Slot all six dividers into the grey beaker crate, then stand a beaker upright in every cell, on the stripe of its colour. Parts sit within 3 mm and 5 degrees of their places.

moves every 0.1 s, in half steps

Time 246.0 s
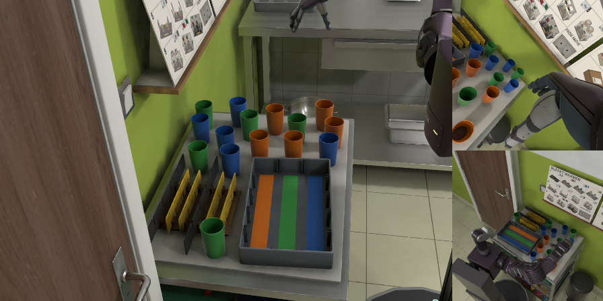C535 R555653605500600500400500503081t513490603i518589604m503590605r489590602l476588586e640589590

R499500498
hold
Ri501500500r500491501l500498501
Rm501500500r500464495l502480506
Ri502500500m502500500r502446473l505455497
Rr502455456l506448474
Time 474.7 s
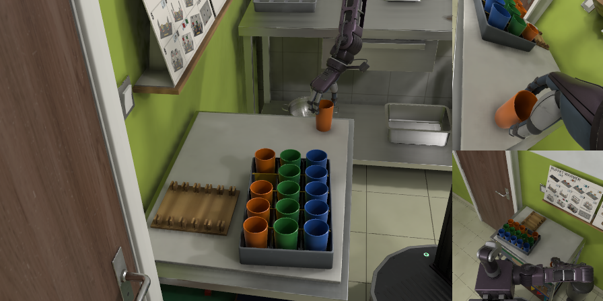C535 R566713594500600500415500447058t513503605i520572605m505575605r492534556l482533550e602617646

Rt500504500i500494500m500495500
Rt500504500i500495500m500495500
Rt500504500i500495500m500495500
Rt500499500i501500500m500495500
Rt500503500i500498500m500499499
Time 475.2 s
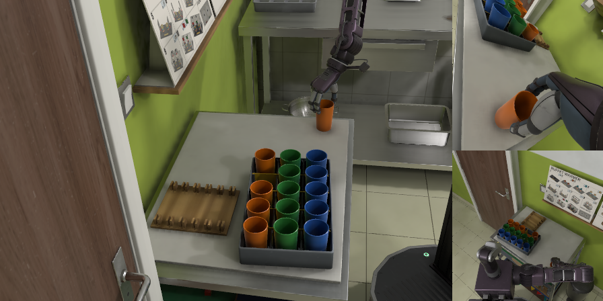C535 R566713594500600500415500447051t513505605i520568605m505569606r492534556l482533550e602617646

Rt500509500i500496500m500497499r500500498l500500499
Rt501516499i499493500m500495499l501500498
Rt501516499i499493499r500500497
R500490500t501516499i499491499m500492499l501501498
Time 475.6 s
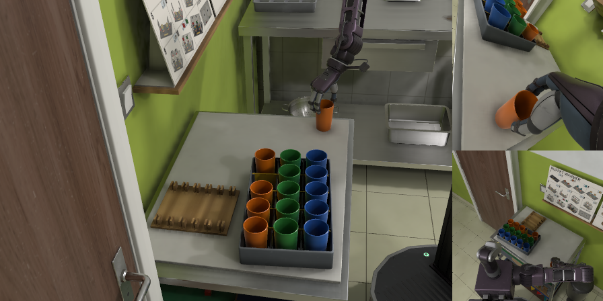C535 R566713594500600500415500447048t513508605i520567605m505569605r492534553l482533548e602617646

R499474498t501515498i499490498r500500498l501500498
R496450491i499490499r500500498
R487422477t501516498r500500498l500500498
R476414458
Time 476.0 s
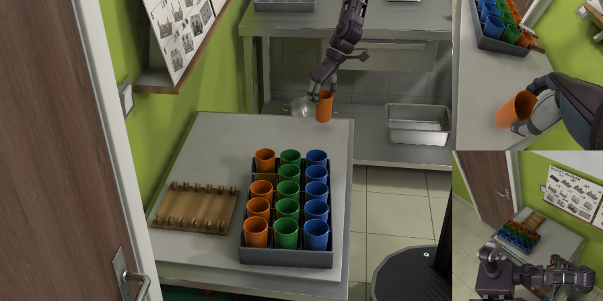C535 R564701592500600500415500447047t513507604i520566605m505568605r492534551l483533546e607614648

R460424435i499491499r500500498l500500498
R448448416500502500500
R440466405r500500498l500501498
R439476403500502500500
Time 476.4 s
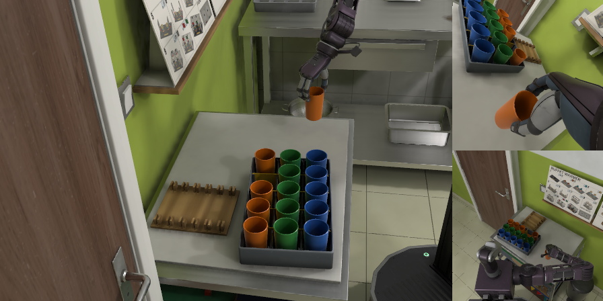C535 R553692575500600500415500448047t513507604i520566605m505568605r492533549l482534544e599616644

R438478401
R439478403501502502500
R439478403r500501499l500501499
R438478401500502500500e430506420
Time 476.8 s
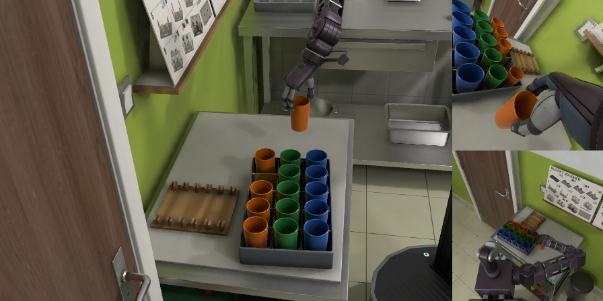C535 R542688559500600500414500448047t513507604i520566605m505568605r492534548l482534543e583619630

R438480401500502500500e432498411
R439480403
R439480403499502503500r499501500
R440478405
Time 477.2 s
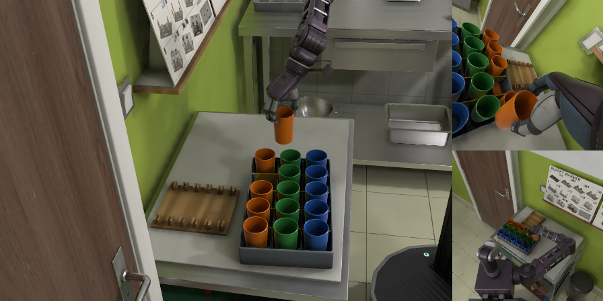C535 R528684536500600500414500450047t513507604i520566605m505568605r492535547l482535543e570619612

R440478405499504503500
R443486407
R444498409r500501499e476506396
R459514431e485508416
